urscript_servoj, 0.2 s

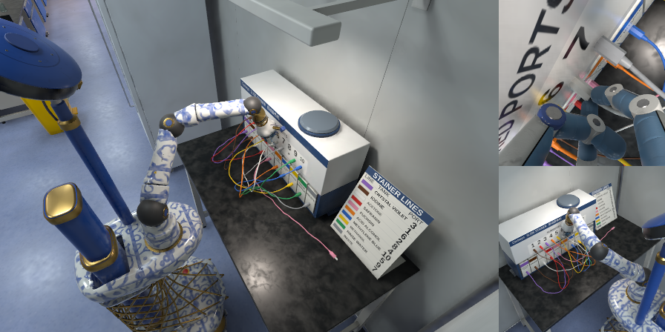R joints -55 51 -83 77 -119 -69 -24, 661 107 1061, 44 1 -90, -90 -1 -44, 25, tips 0 28 100, 9 14 146, -8 14 147. Torso joints 481. Base. Camera 114 -739 1892, 31 64 -70, 88 -47 -3
servoj([-0.9515, 0.8935, -1.4524, 1.3521, -2.0685, -1.2036, -0.4202])
rq_move(211)
set_thumb([0.000, 0.028, 0.100])
set_index([0.009, 0.014, 0.146])
set_middle([-0.008, 0.014, 0.147])
set_torso([0.481])
set_base([0.000, 0.000, 0.0000])

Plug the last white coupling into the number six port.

servoj([-0.9744, 0.8886, -1.4566, 1.3920, -2.0609, -1.1730, -0.4376])
rq_move(240)
set_index([-0.004, 0.001, 0.138])
set_middle([0.004, 0.002, 0.139])
set_base([0.000, 0.000, -0.0001])
